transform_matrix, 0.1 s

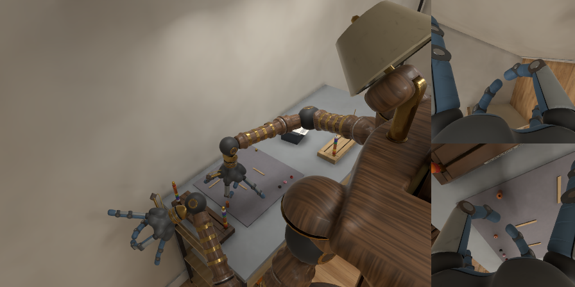R 614 1 934, -1 -1 -100, 38 -93 0, 23, tips 0 -21 162, 146 0 157, 0 22 163, -146 0 157. L 646 510 1065, 43 83 -36, 79 -54 -28, 12, tips 0 16 163, 144 0 159, 0 -16 163, -143 0 160. Base. Camera -98 653 2023, 60 -49 -63, -69 -72 -10
right matrix: 0.926 0.378 -0.006 0.614 0.378 -0.926 -0.005 0.001 -0.008 0.003 -1.000 0.934; gripper: 0.023; thumb: 0.000 -0.021 0.162; index: 0.146 0.000 0.157; middle: 0.000 0.022 0.163; ring: -0.146 0.000 0.157
left matrix: 0.428 0.795 0.430 0.646 0.168 -0.537 0.826 0.510 0.888 -0.281 -0.364 1.065; gripper: 0.012; thumb: 0.000 0.016 0.163; index: 0.144 0.000 0.159; middle: 0.000 -0.016 0.163; ring: -0.143 0.000 0.160
base: 0.000 0.000 0.000

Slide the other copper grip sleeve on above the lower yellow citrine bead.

right matrix: 0.932 0.361 0.001 0.620 0.361 -0.932 0.003 0.036 0.002 -0.003 -1.000 0.927; index: 0.146 0.000 0.158; ring: -0.145 0.000 0.158
left matrix: 0.428 0.795 0.430 0.646 0.166 -0.537 0.827 0.510 0.889 -0.282 -0.362 1.065; index: 0.146 0.000 0.157; middle: 0.000 -0.015 0.162; ring: -0.147 0.000 0.156
